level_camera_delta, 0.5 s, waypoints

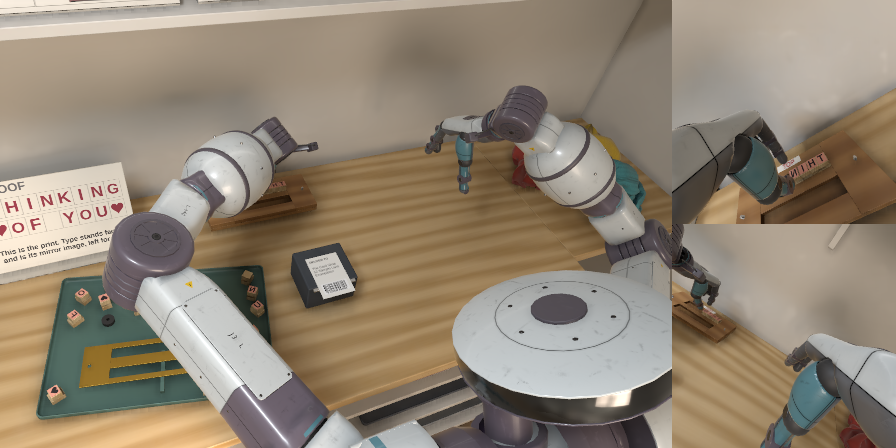R 356 773 950, 0 100 0, -39 0 92, 119, tips 21 -14 152, 30 130 154, 6 130 155. L -83 938 1034, -2 100 4, 42 4 -90, 11, tips 21 -36 153, 23 -80 155, 9 -55 82. Base. Camera 1018, 9 72 69, 99 -12 0

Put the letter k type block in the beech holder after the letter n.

R500499499500500500500 L490485393498573502501t500500500i499500500m500501510 B500500500
